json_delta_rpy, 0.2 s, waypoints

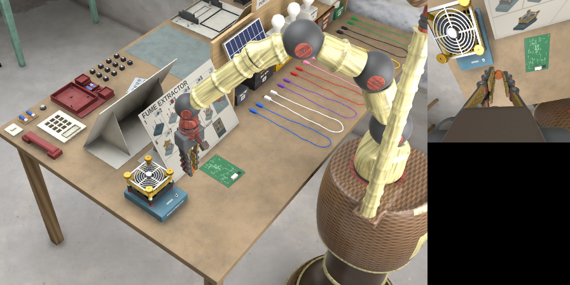R 555 345 963, 0 -1 -100, -18 -98 1, 20. Base. Camera -287 1284 2323, 44 -56 -70, -79 -62 0

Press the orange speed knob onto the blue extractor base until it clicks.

{"arm": {"position": {"x": 20.7, "y": 36.9, "z": 4.6}, "rotation": {"roll": 0.2, "pitch": -0.3, "yaw": 7.0}, "grip": 0.07}}
